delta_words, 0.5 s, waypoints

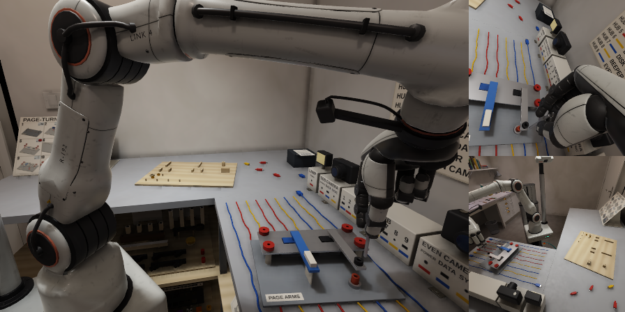R 242 225 352, 0 100 0, 40 0 92, 1, tips 21 55 176, 35 80 178, 9 76 177, -15 61 79, -32 59 72. Base. Camera 380, 0 27 96, 100 0 0

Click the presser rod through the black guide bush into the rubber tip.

R left 5 down 14 away 7 tipaway 4 tipright 1 close 1t502510497i497490496m500499500r500500500l501500500 B500500500
